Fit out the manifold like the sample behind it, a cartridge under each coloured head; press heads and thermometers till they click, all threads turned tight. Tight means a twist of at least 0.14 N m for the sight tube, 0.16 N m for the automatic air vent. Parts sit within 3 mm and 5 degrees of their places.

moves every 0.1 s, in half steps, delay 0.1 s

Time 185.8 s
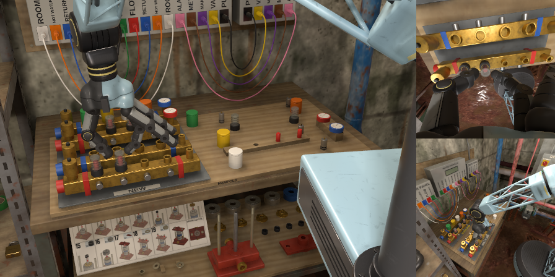C528 R444631474505600501598495521025t500474677i530625656m500522677r470626656e485492393

R500498500500406500500m500501501
R501500498500406500500
R501500498500406500500e528476526
R503498499500408500500
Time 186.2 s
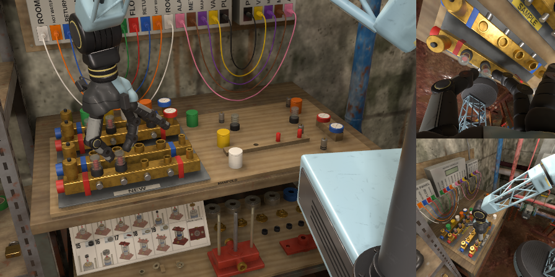C528 R444631474504600504566494575027t500473676i530625657m500524678r470625657e491486399

R503498499498408499500
R503498499498406499500
R503500499500406500500
R500498500499406502500
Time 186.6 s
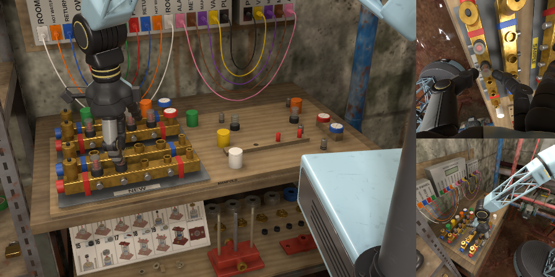C528 R444630474500600505491495599027t500473676i530625657m500524678r470625657e498481407

R502498501497406501500
R504500501498404499500
R502500501500402500500
R503500499500402500500
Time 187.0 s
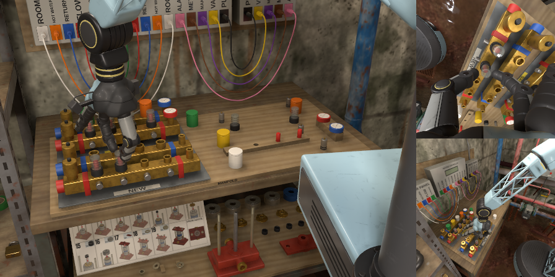C528 R444630474497600504426495568027t500473676i530625657m500524678r470625657e507479417

R502500501498402499500
R502500501498402499500e537508549
R502500501499402502500
R502500501499402502500
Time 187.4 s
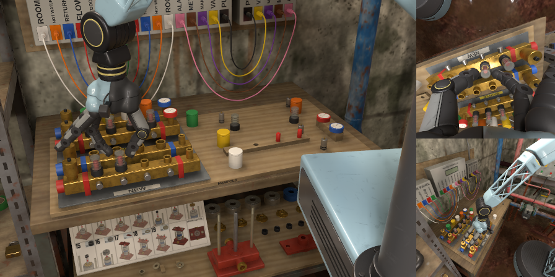C528 R444630474495600500400495499027t500473676i530625657m500524678r470625657e516479428

R501500503498402499500
R499500502498402499500
R500500500500402500500
R502502501500404500500
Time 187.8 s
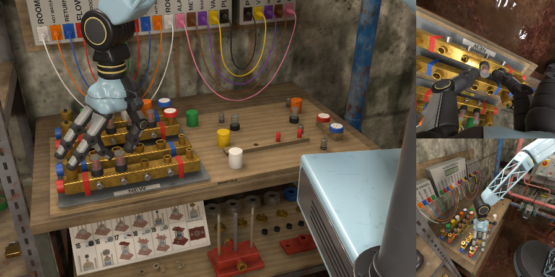C528 R444630474497600496429495430027t500473676i530625657m500524678r470625657e524483439

R501506503498404499500
R499510502498410499500
R500512500500428500500
R500506500500452500500
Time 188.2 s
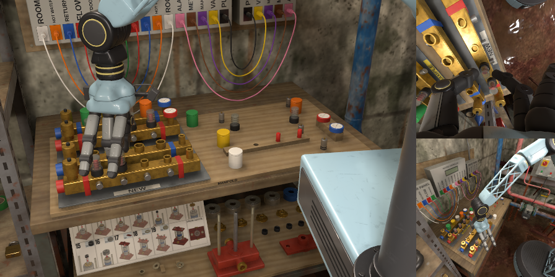C528 R444632474500600494490494401027t500473676i530625657m500524678r470625657e529489447

R500502500500478500500
hold
hold
Rt500506500i500502498m500493500r500501499
Rm500487496
